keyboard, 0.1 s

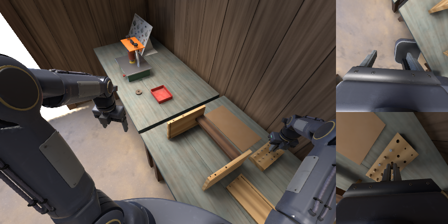R 559 771 401, 0 100 0, 98 0 -20, 6. L -228 560 398, -1 100 0, 98 1 -21, 86. Base. Head 12 49. Camera 841, 0 76 65, 100 0 0

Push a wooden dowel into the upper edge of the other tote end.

R> a5 r16 s2 x6
